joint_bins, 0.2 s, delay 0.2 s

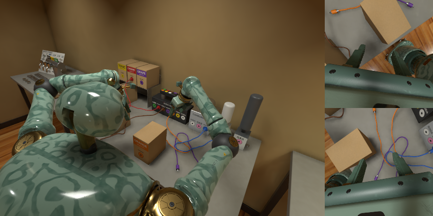R joints 102 22 -60 79 123 -116 34, 619 -71 272, 21 35 -91, 86 -50 1, 64. L joints 128 49 -92 113 138 -94 34, 488 150 268, 16 -30 -94, -86 -50 1, 64. Torso joints 221. Base. Camera -84 -288 732, 79 34 -51, 41 -91 4

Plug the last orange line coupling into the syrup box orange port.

128 129 128 129 128 128 129 149 129 128 128 129 128 128 129 148 128 137 142 112
